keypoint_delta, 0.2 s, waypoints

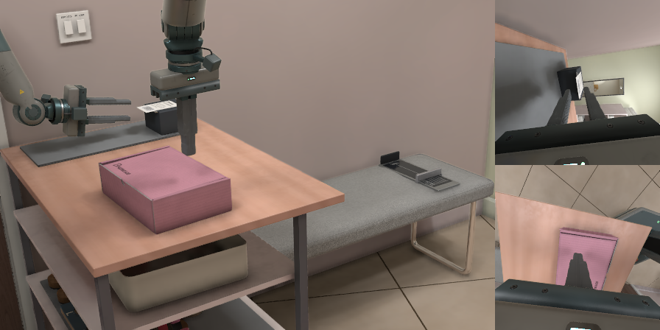R -140 448 1286, -4 100 6, -83 0 -56, 0. L -359 503 1783, 84 17 51, 15 -98 9, 33. Base. Camera 1331, -2 36 93, 100 5 0

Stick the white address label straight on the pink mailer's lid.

R499500501502500499502500499 L505500501498500501498500501 B500500500
